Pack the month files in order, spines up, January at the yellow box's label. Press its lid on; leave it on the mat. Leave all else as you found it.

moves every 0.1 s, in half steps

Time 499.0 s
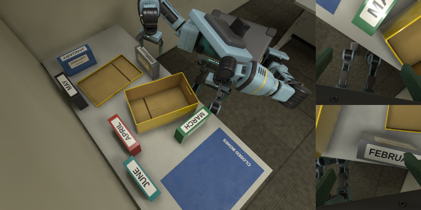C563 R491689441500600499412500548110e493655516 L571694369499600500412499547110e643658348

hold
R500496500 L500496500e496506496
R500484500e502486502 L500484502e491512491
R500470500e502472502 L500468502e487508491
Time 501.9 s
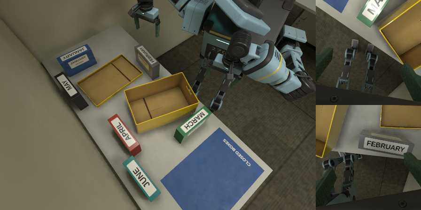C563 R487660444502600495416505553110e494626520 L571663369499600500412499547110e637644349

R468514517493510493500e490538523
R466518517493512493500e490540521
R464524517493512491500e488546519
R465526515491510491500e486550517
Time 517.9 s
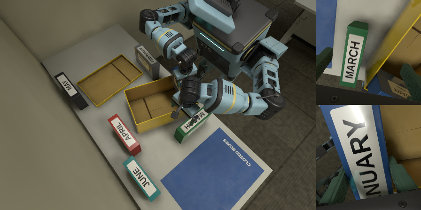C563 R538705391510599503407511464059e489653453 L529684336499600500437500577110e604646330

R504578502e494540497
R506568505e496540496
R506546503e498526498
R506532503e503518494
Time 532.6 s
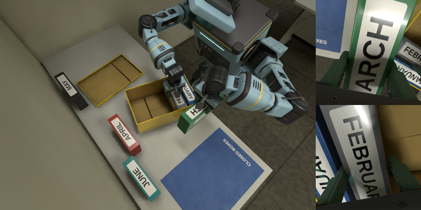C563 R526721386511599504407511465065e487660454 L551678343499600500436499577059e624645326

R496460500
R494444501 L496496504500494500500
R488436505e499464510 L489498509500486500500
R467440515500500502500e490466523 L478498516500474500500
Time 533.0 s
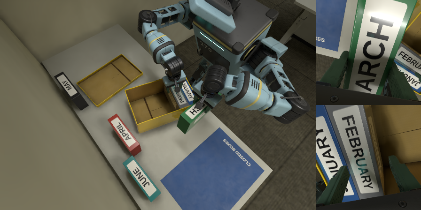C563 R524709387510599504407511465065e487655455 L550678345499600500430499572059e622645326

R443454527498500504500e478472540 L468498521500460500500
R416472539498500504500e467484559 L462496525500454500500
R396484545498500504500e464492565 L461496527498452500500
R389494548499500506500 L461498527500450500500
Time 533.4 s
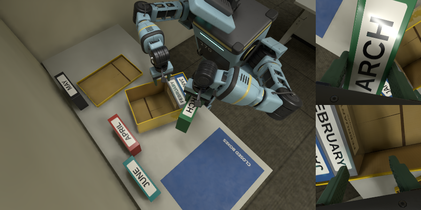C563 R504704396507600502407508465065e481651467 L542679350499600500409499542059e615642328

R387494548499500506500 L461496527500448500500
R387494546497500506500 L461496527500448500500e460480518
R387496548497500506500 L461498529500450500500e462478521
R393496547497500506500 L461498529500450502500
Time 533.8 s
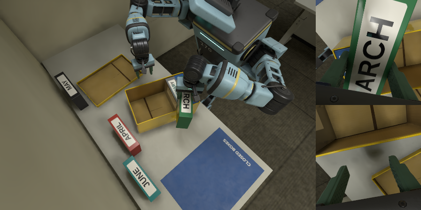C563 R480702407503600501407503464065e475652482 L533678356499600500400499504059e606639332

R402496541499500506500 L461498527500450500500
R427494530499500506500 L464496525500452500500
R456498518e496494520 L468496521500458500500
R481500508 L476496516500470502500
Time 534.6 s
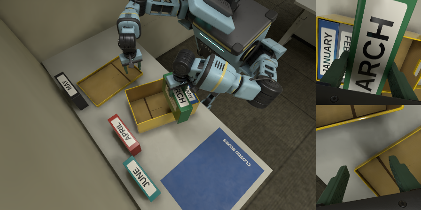C563 R466702413500600500407500464065e473652490 L524678362499600500407499464059e596636338

hold
L500498502
L495498510500500498500e491492507
L486498521500500496500e476490516
L473500536503500494500e457494526
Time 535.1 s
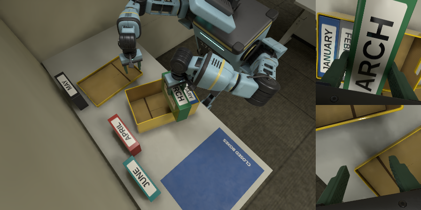C563 R466701413500600500407500464065e473651490 L522678365501600501407501464059e594635340

L461504549503500490500e444500537
L457504556503498490500e440500545
L457506556503498492500e440504547
L466512547503500492500e452510538
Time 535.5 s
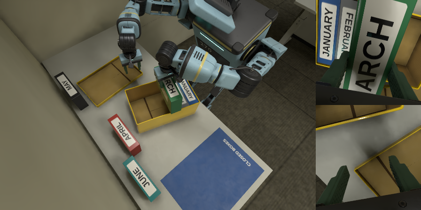C563 R465702413500600500407500464065e473652490 L513680377508600503407509463059e581636349

L475524534503500494500e463514527
L486540519e481518508
L497558508e493526493
L504570502e497532486
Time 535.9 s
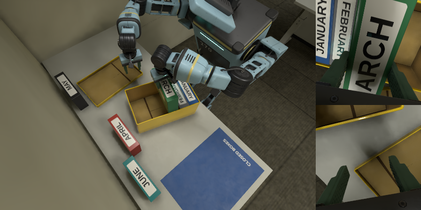C563 R466702413500600500407500464065e473651490 L510691381510599504408510463059e576640351

L506582501e499536484
L506588501e497538486
L506590503
L506580503
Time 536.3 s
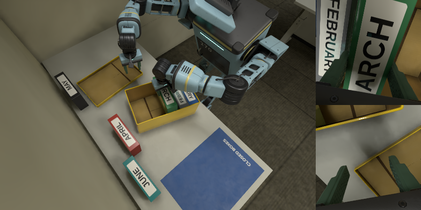C563 R466701413500600500407500464065e473651490 L511711381510599504408510463059e576649348

L506570503
L504548502
L506532503
L506518503
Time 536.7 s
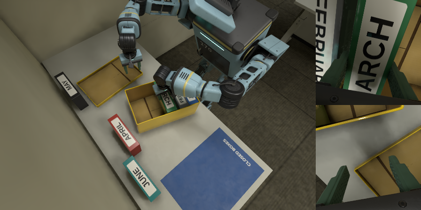C563 R465702413500600500407500464065e473651490 L512721381510599504408511463059e575655347

L504510502
L502502500500500498500
hold
hold
L502500500500500498510
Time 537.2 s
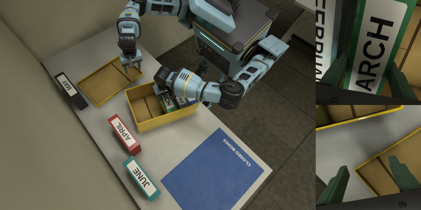C563 R465702413500600500407500464065e473651490 L512722382510599504408510463059e576656347

L502500500500500498506
hold
hold
hold
hold
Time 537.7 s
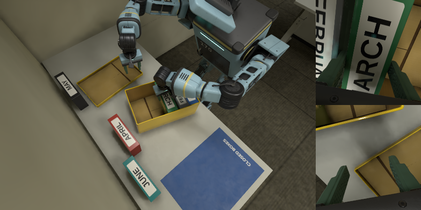C563 R466702413500600500407500464065e473651490 L513722382510599504408511463065e575656347

hold
R491500511 L500494500
R477500528498500502505 L498486500
R457502552498498502500 L496470500
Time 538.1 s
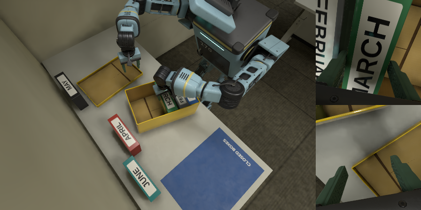C563 R462702417499600499407499464070e473652493 L512720381510599504408511463065e575656347

R441504573498498504503 L496456500
R430504586 L500442502
R425504592500498504504 L502434502
R423504593500498504500e503508577 L502442500e506466505
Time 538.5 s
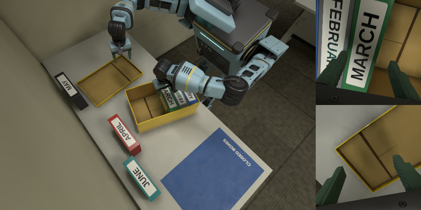C563 R447703437497600498407496463077e472655509 L512707382510599504408511463065e576650347

R425502594498498504503e507506573 L502462500e506474505
R425502594498498504500e508508565 L502480500
R423504593500498504504e511508559
R423504593500498504500
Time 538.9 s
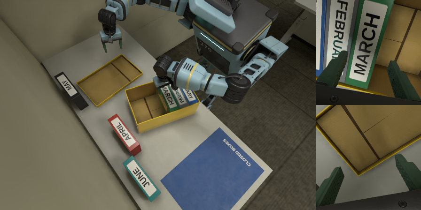C563 R431703458494600497408493461084e474657524 L513704382510599504408511463065e577647348

R423502591498498504503
R428504588498500504500
R435504578500500504500
R453502558500500504500
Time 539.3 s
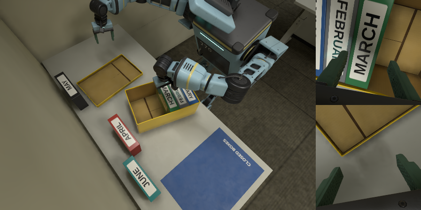C563 R416704477492600495409491461087e476659531 L513704382510599504408511463065e577647348

R471500536500500504500
R486500517
hold
hold
hold
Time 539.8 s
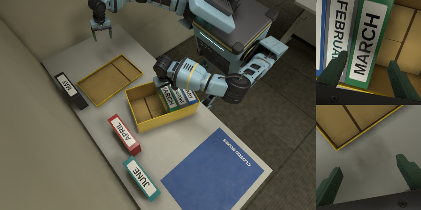C563 R413704480491599495409489461087e476660533 L513704382510599504408511463065e577647348

B503498503
B512494511
B525489522
L492504497 B537484533
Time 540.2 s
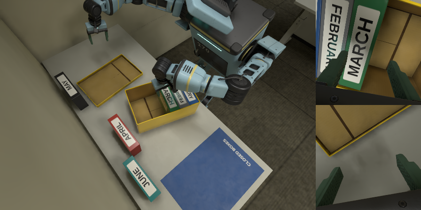C563 R408703473490599494410489458087e468660527 L511703378510599504409511460065e575647346

B547480542
B553477547
B555476549
B553477548
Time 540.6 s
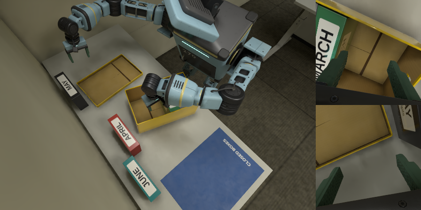C563 R382704432492599493418489444087e438660500 L498704355509599506416511446065e569647335

B548479544
B540483537
B530487527
B517492516
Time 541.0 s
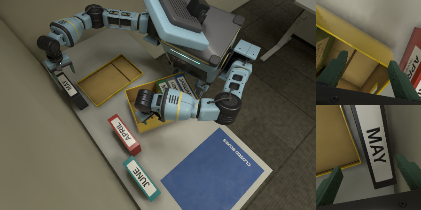C563 R370705406493599493423490436087e416660475 L493704340509599507422511439065e565647326

hold
hold
hold
hold
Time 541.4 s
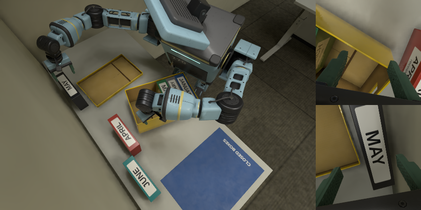C563 R370704404492599493424489436087e414660473 L494703340509599507422511438065e565647326

hold
hold
hold
hold
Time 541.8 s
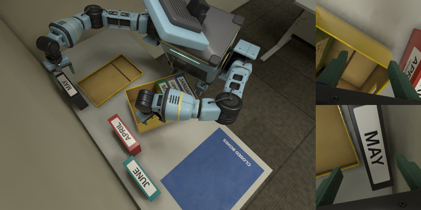C563 R370704404492599493424489436087e414660473 L493704339509599507423511438065e565647326

hold
hold
R495518493
R491536489500500500494
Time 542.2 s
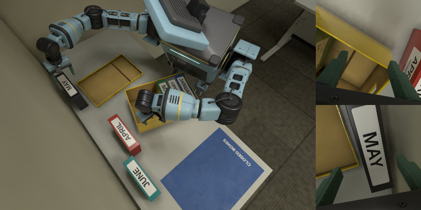C563 R369707403492599493424489436085e414660472 L493704339509599507423511438065e565647326

R487556485
R484568482502498500493
R487568487
R495556493500500500495
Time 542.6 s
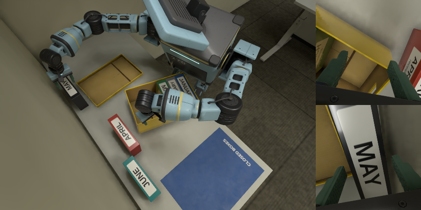C563 R366721400493600494425490435069e414665467 L493704339509599507423511438065e565647326

R502536502
R509520507
R511508509
R509502509
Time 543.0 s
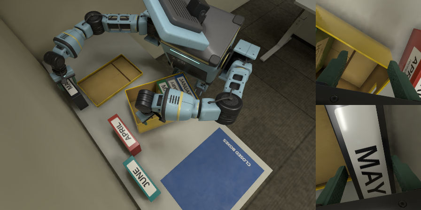C563 R368725401492599493425490435069e414667469 L493704339509599507423511438065e565647326

R505500507
R502500502500500500497
hold
R500500500500500500479
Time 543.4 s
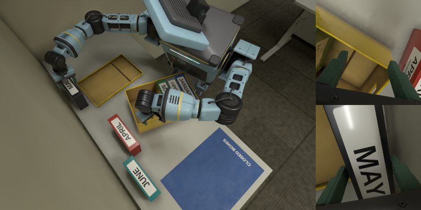C563 R368724402492599493425490435060e414667470 L493704339509599507423511438065e565647326

hold
hold
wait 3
R500488500 L501500488500494500503
R500472502 L503500472498486502508
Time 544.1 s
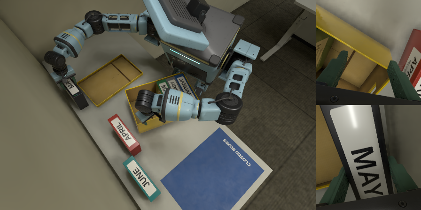C563 R368724402493600494425490435059e414667470 L493704338509599507424511436068e565647326

R500444498e502476502 L505500448496476504500
R502420500e502468500 L507500424493466505507
R502406498e502466496 L510500409493458505500
R500402498 L509502404491454505506
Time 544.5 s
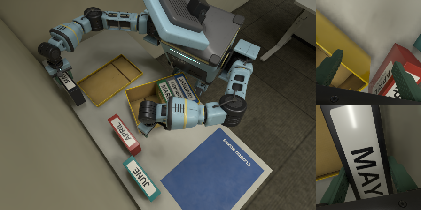C563 R368711402493600493425490435059e414661470 L494703326504600505438507422080e569647323

R500402500 L508502406491456505500
R500402500 L508498416493462505500
R500408500 L507500440496472504500
R500418500 L503500464496482502500
